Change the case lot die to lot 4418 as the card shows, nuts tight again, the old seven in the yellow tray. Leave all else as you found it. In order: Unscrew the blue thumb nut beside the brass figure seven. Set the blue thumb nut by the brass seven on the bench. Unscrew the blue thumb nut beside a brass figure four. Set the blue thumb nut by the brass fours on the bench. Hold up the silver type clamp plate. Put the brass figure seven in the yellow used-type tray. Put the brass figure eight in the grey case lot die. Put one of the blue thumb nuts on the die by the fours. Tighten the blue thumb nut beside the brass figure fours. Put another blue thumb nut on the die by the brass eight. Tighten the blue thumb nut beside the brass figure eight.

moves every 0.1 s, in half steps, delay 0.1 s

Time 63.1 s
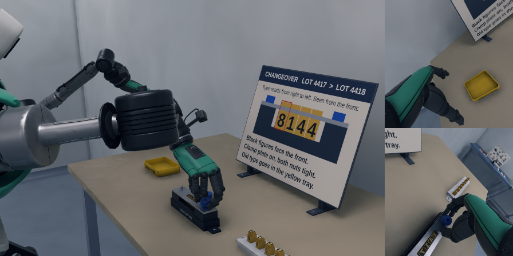C515 R503610495500600501562501421030t515524624i524569625m506570625r490540566l479539560e479542432 L460586600500600500412499453096t515512623i523394624m506394625r490460566l479461560e366582603

R498496500498608501500e491476564
R498496500500560502500
hold
R500500498500502502500
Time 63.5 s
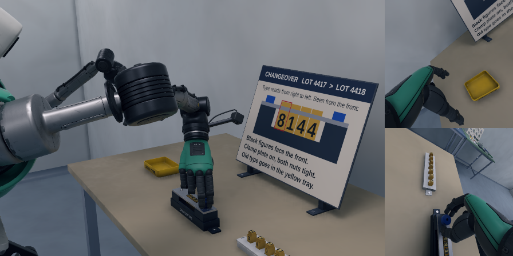C515 R503610495501600500496500400030t515524624i524569625m506570625r490540566l479539560e478536445 L459586601500600499412500453096t515512623i523394624m506394625r490460566l479461560e366581603

hold
hold
hold
hold
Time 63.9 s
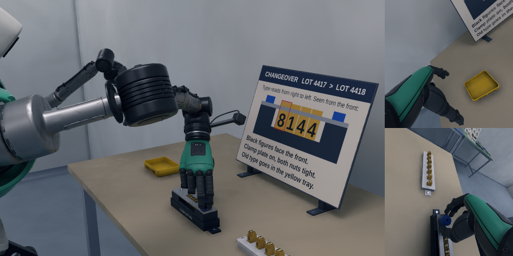C515 R503610495500600500495500400030t515524624i524569625m506570625r490540566l479539560e478536445 L459586600500600499412500453096t515512623i523394624m506394625r490460566l479461560e366581603

R498500500500498500500t500504500i500496500m500496500
R498498500500496500500
R498498500500492500500t500504500
R500498500500488500500t500504500i500496500m500496500
